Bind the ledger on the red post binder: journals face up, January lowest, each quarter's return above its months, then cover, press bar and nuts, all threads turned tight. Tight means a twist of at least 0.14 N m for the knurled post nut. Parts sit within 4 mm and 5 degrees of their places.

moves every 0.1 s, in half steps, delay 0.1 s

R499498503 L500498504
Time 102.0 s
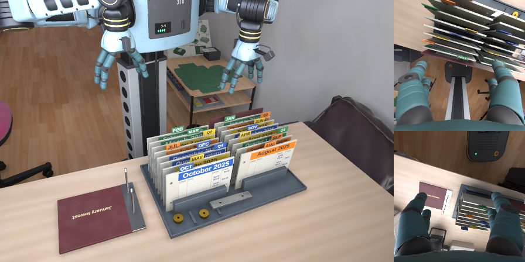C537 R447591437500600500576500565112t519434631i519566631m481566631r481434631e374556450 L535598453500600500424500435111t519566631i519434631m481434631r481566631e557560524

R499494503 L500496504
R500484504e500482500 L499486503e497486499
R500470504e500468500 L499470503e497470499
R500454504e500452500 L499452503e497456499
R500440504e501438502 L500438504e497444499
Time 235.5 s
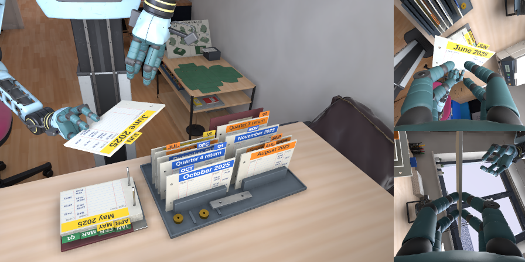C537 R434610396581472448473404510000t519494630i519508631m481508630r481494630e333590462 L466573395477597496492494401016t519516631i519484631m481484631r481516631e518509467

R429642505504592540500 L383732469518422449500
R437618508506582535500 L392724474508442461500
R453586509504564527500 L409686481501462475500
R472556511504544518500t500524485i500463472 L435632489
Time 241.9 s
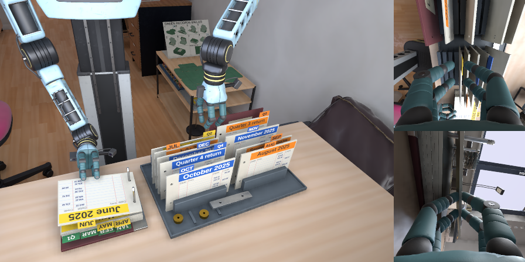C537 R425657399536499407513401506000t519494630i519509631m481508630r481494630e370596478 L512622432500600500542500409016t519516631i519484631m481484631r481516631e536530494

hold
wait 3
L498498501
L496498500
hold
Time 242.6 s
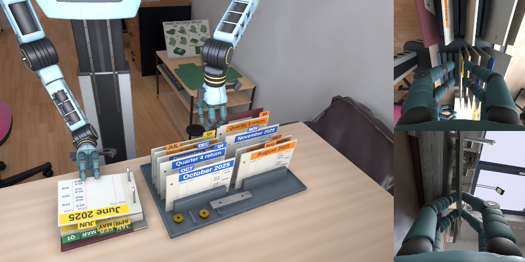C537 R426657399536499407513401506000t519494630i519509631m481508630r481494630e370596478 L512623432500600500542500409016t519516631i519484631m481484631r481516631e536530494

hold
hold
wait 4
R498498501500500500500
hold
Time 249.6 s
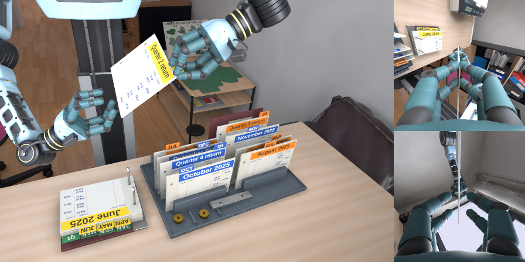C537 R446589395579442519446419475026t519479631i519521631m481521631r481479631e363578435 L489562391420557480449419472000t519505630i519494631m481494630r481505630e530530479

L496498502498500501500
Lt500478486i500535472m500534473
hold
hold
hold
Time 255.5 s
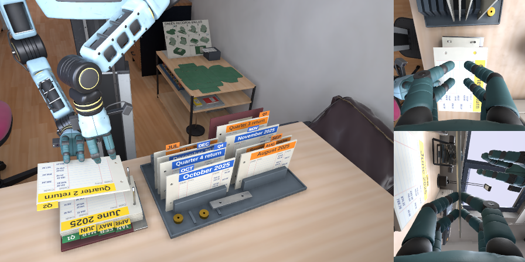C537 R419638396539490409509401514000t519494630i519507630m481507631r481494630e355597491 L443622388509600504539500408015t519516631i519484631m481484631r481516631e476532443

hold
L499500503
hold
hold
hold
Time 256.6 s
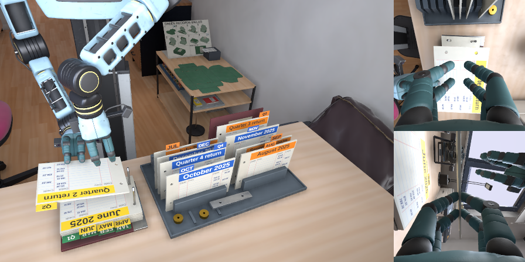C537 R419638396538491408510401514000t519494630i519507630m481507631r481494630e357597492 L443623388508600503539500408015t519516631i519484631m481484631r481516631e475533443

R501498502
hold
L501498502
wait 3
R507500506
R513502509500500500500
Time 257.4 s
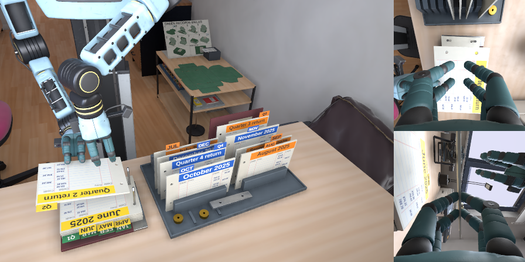C537 R419638395538491408510401514000t519494630i519507630m481507631r481494630e357597491 L443623387508600504539500408015t519516631i519484631m481484631r481516631e475533443

R527506514502500499500i500463471m500466475r500535474
R535510519503502501500
R535510519503502501500
R527508514
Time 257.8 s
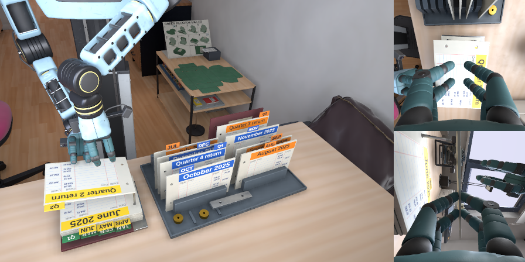C537 R423640397537492408510401513000t519494630i519507630m481507631r481494630e360596492 L443623387508600503539500408015t519516631i519484631m481484631r481516631e475533443

R515512508
R507516506
R504522503
R501524502
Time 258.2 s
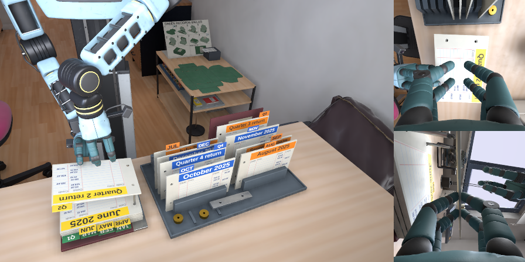C537 R426642399537493407510401512000t519494630i519507630m481507631r481494630e363596491 L443623388508600503539500408015t519516631i519484631m481484631r481516631e475533443

R501520502
hold
hold
hold
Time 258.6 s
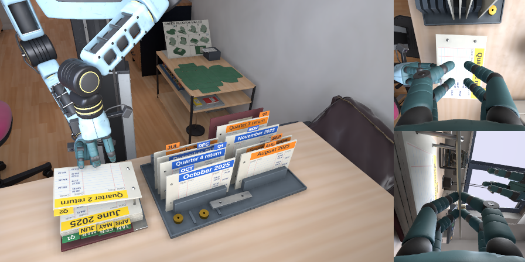C537 R426645399537493407510401512000t519494630i519507630m481507631r481494630e365596488 L443623387508600503539500408015t519516631i519484631m481484631r481516631e475533443

hold
R501504502502500499500 L502472504
R501508502503500501500 L505448506
R501516502505500502500 L524444518499500503500
R501524502505500502500 L553456532
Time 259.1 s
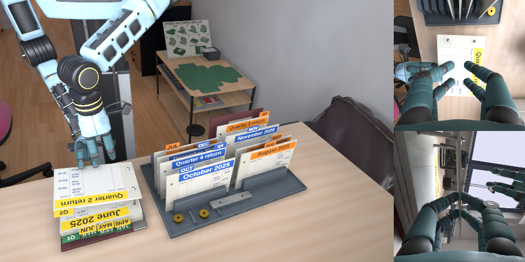C537 R426646399537494407510401511000t519494630i519507630m481507631r481494630e365596487 L443620388508600503539500408015t519516631i519484631m481484631r481516631e477531443

R502532504508502503500 L592474554498498505500
R502536504508502503500 L626488575499496507500e638456548
R502536504509502505500t500524485i500462470 L649498591498496510500e660474571
R502532504508500503500 L654506597498496510500e666500594
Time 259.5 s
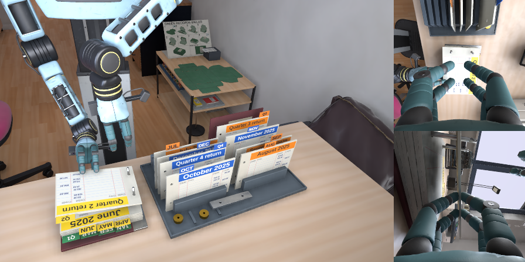C537 R426651399536498407512401507000t519494630i519507630m481507631r481494630e367596485 L456615394506600502540499408015t519516631i519484631m481484631r481516631e492522447

R502524504506500504500 L642520590497496508500e643522596
R501514502 L618534577e614540592
L583542554500498504500
R501504502 L549542532
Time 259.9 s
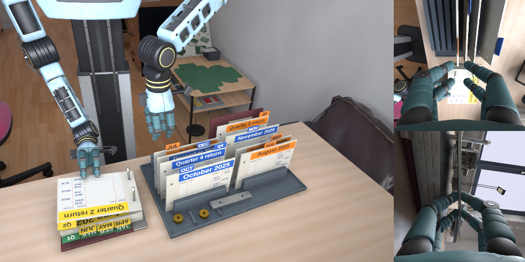C537 R426655399536501407514401504000t519494630i519507630m481507631r481494630e369596483 L479617408501600500542499409015t519516631i519484631m481484631r481516631e517523462

L523530516
L507518506
hold
L499502503
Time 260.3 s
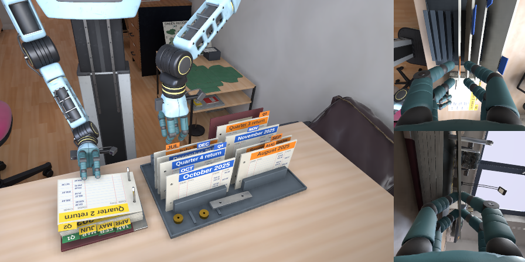C537 R426656399536502407514401503000t519494630i519507630m481507631r481494630e369596482 L485623412499600500542500409015t519516631i519484631m481484631r481516631e521528467

L499500503
hold
hold
hold
hold
L498498501
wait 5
Rt500513493i500478487m500481489r500519489 L498508501t500496500i500505500m500504500r500496500
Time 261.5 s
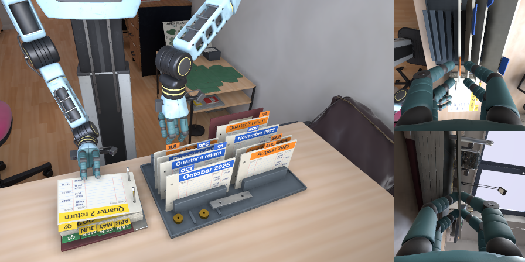C537 R426656399536502407514401503000t519494630i519507630m481507631r481494630e370596482 L485623412500600500542500409015t519516631i519484631m481484631r481516631e521528466

Rt500501500i500501500m500499500r500499500 L498520501499498498500
R499498503t500498500i500502500m500502500r500498500 L500536500t500499500i500501500m500501500r500499500
R493498503t500496500i500504500m500504500r500496500 L500546500t500494498i500508497m500508497r500492497
R477498507t500492500i500507500m500507500r500493500 L498542501t500499500i500501500m500501500r500500501
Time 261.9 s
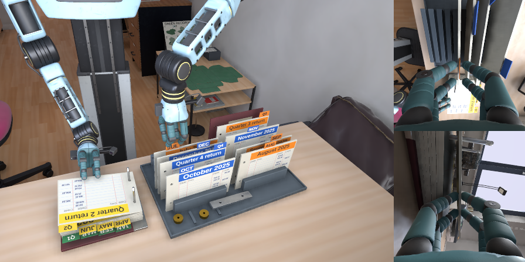C537 R426656399536502407514401503002t519492631i519510631m481510631r481491631e369596482 L485627412500600500543500410009t519513631i519487631m481487631r481513631e520529466

R457498512t500492500i500507500m500507500r500492500 L498530501t500495498i500507498m500506498r500494498
R439498516t500495500m500505500r500493499e443508529 Lt500493497i500511496m500510496r500490496
R433498516t500498500i500502500m500502500 Lt500502501i500498501m500499501r500501501
R444498513r500498500
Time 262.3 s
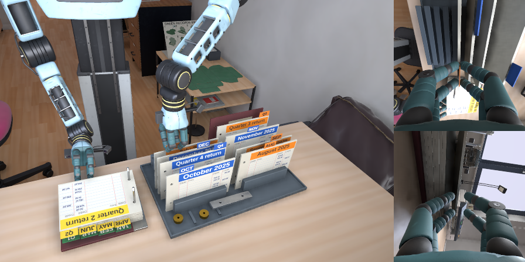C537 R420656400536502407514401503016t519484631i519517631m481516631r481483631e364597486 L485632412500600500543500410000t519508629i519493629m481493629r481508629e519532464

R464498508i500499500r500501500 Lt500505502i500494502m500495503r500505502
R482500504 Lt500502500r500503501
R492498502r500502500 Li500499501m500499501
Lt500499500r500500501
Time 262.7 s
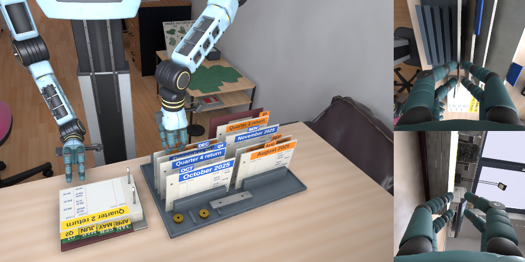C537 R414656401536502407514401503015t519484631i519516631m481516631r481483631e358597489 L485632412500600500543500410008t519512631i519488631m481488632r481512631e519533464

Lr500499500
Lr500499500
hold
hold
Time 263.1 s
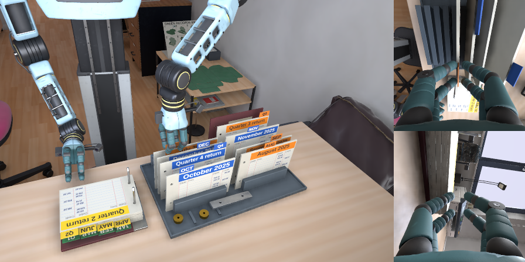C537 R414656402536502407514401503015t519484631i519516631m481516631r481484631e358597489 L485632412500600500543500410007t519511631i519488632m481488632r481512631e519533464

R498500501
hold
hold
R498482501t500495500i500505500m500505500r500495500 Lt500495500i500506500m500506500r500494500
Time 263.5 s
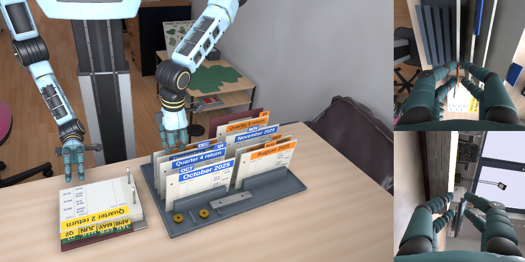C537 R414656401536502407514401503015t519484631i519516631m481516631r481484631e358597489 L485632412500600500543500410006t519511631i519488632m481488632r481511631e519533464

R498460501
R500440500501496497500 Lt500494500i500506500m500506500r500494500
R502430499499492494500 Lt500495497i500508496m500508496r500492496
R506438499498486492500 Lt500486492i500522487m500523487r500478487
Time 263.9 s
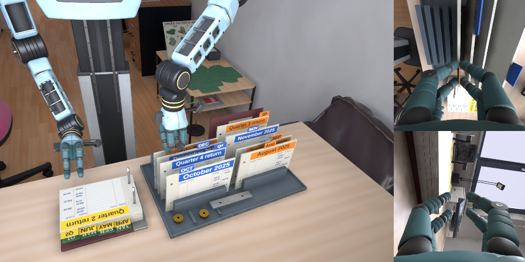C537 R414650401537503407513401503024t519480631i519520631m481521631r481479631e355597493 L485632412500600500543500410000t519507632i519492632m481492632r481507632e519533464

R510450498498480490500 Lt500478485i500534474m500534474r500467475
R516456497496474486500 L498494501t500476484i500536472m500536472r500465472
R520456495497470484500 L498486501
R523448493497464479500 L498460501r500466473
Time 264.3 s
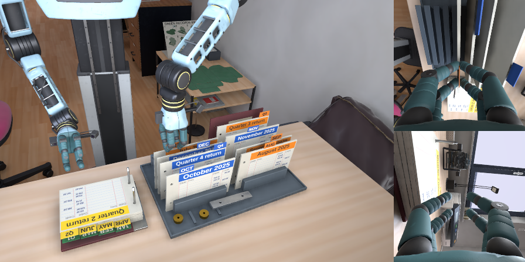C537 R416641401547499412507400505025t519479631i519521631m481521631r481479631e348596495 L485632412500600500543500410000t519506630i519494631m481494631r481506630e519533464

R528442493496458478500 L499426503
R532436494497450475500 L499382503t500478486
R536428492495444471500 L499344503e522424532
R540422492496438469500 L498318501
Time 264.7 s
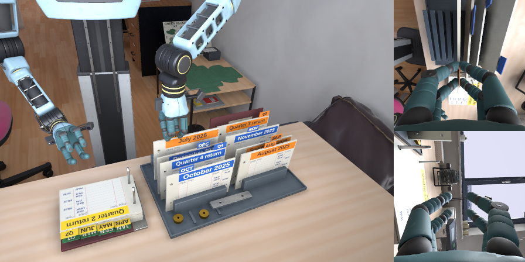C537 R422631400566490426493400506025t519479631i519521631m481521631r481479631e338595485 L485619412500600500543500410000t519506630i519494631m481494631r481506630e521528467

R543416488495434467500 L497310504
R545412488495432467500 L497324504501502502500
R545410488494430465500 L498348505500508504500
R546412489495430467500 L497388508497524512500
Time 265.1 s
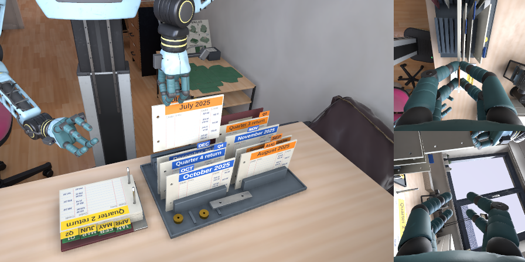C537 R430617398585475453472404502025t519479631i519521631m481521631r481479631e331591466 L485590412500600499543499410000t519506630i519494631m481494631r481505630e525515474

R546414489496432469500 L497428512492542521500
R544420490495438471500 L493462519485564534500
R542426491496444473500 L492480521476582542500e538530562
R537434494495450476500 L491484524465594548500
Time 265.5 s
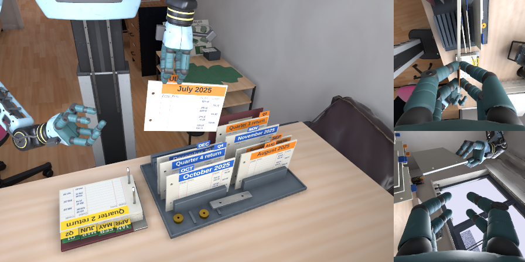C537 R437604397590458486456410491025t519479631i519521631m481521631r481479631e337586448 L484578413486599495519498402000t519506630i519494631m481494631r481505630e529513481

R533442495496456478500 L490478525457598549500
R527450496498462481500 L490464525445598548500
R522456496499468483500 L490450525438594547500
R519464498498474487500 L490438525428590545500
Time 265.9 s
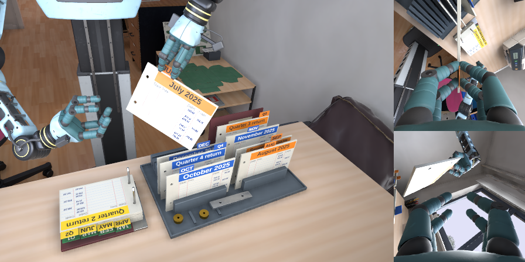C537 R443594396584447508449416481025t519479631i519521631m481521631r481479631e350582438 L482574417455588489469472409000t519506630i519494631m481494631r481506630e535520492

R514472498499480489500 L489432523423584543500
R509480500498488492500 L488434521421572539500
R504488500500492496500 L489444519426560535500
R501492502499496498500 L492458515441542526500
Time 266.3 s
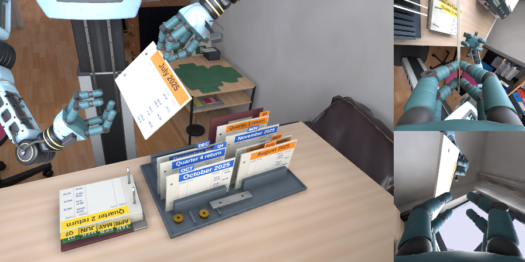C537 R445590396580442518447419475025t519479631i519521631m481521631r481479631e360579435 L480563420429568483447432450000t519505630i519494631m481494631r481506630e538525503

L494472510459528517500
hold
hold
R496498502 L496496502496502502500
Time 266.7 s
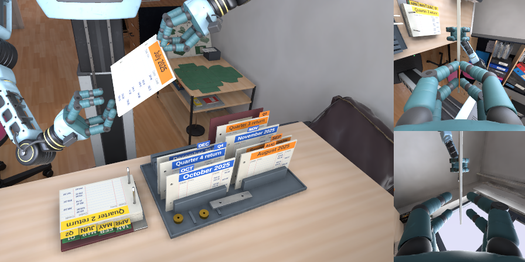C537 R445590396579442519447419475025t519479631i519521631m481521631r481479631e362578435 L479559421420557481448418475000t519505630i519494631m481494631r481506630e538527507

hold
L497498504498500501500
hold
hold
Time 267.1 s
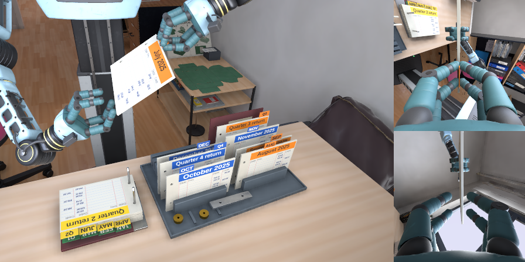C537 R445590396579442519447419475025t519479631i519521631m481521631r481479631e362578435 L479559421420556481448418477000t519505630i519494631m481494631r481506630e538527507

L496498502
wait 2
R495496504 L495498503
hold
L495498503
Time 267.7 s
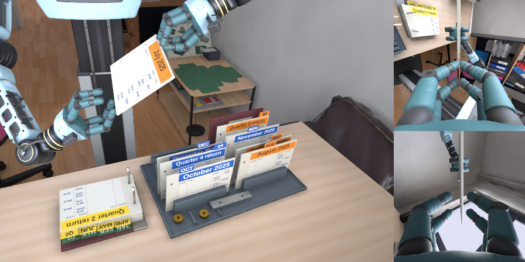C537 R445589396579442519447419475025t519479631i519521631m481521631r481479631e362578435 L479559421420556480448418477000t519505630i519494631m481494631r481506630e538528508

hold
hold
L496498502
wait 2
R501488502498500501500t500504500i500495500m500495500r500504500
R507478506497500504500
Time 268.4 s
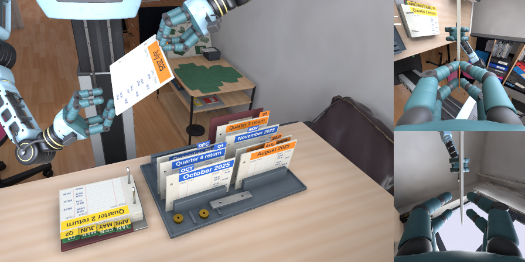C537 R445589396579442519447419475025t519479631i519521631m481521631r481479631e361578435 L478559421420556480448418477000t519505630i519494631m481494631r481506630e538528507

R520468508t500504500m500495500
R529466510497500504500t500504500i500495500m500495500r500504500
R529470510t500504500i500495500m500495500r500504500
R521478508t500504500i500495500m500495500r500504500
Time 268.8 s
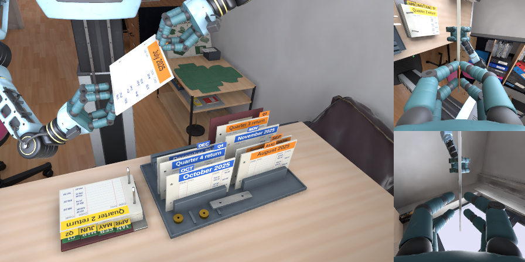C537 R449585397580444520448418476014t519485631i519515631m481515631r481483631e358578434 L478559421420556481448418477000t519505630i519494631m481494631r481506630e538528507

Rt500504500i500495500m500495500r500504500
Rt500504500i500495500m500495500r500504500
Rt500504500i500495500m500495500r500504500
Rt500504500i500495500m500495500r500504500
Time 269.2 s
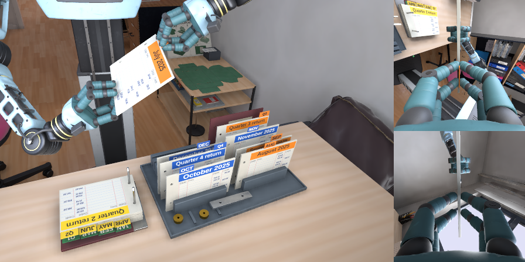C537 R451583397581444520449417476004t519489631i519509631m481510631r481488631e358577434 L478559421420556480448418477000t519505630i519494631m481494631r481506630e538528507

Rt500499500i500499500m500499500r500504500 Lt500479487i500535472m500535472
Rr500502501
Rt500510495i500484492m500484492r500513494
Rt500520490i500471482m500470482r500527484
Rt500526484i500463471m500462471r500536472
Rt500525485i500464472m500464472r500535473
Ri500465473r500535474
hold
